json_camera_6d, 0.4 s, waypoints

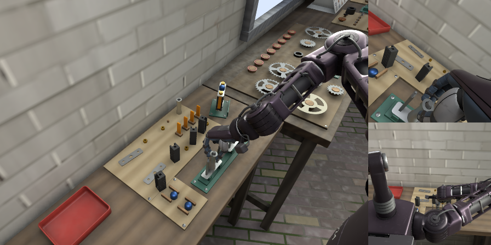R 84 93 734, -10 78 62, -79 -44 43, 14, tips 13 25 105, 20 51 105, 5 52 106, -9 35 47, -18 35 43. Base. Camera 1536, 1 -71 -70
{"arm": {"position": [0.084, 0.093, 0.734], "rotation": [-0.609, 0.445, -0.656, -0.787, -0.439, 0.433], "gripper": 0.014, "thumb": [0.013, 0.025, 0.105], "index": [0.020, 0.051, 0.105], "middle": [0.005, 0.052, 0.106], "ring": [-0.009, 0.035, 0.047], "little": [-0.018, 0.035, 0.043]}, "base": [0.000, 0.000, 0.000]}

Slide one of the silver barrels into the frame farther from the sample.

{"arm": {"position": [0.084, 0.095, 0.737], "rotation": [-0.610, 0.445, -0.656, -0.787, -0.441, 0.432], "gripper": 0.024, "thumb": [0.013, 0.018, 0.105], "index": [0.020, 0.056, 0.105], "middle": [0.005, 0.058, 0.106], "ring": [-0.009, 0.034, 0.047], "little": [-0.018, 0.035, 0.043]}, "base": [0.000, 0.000, 0.000]}
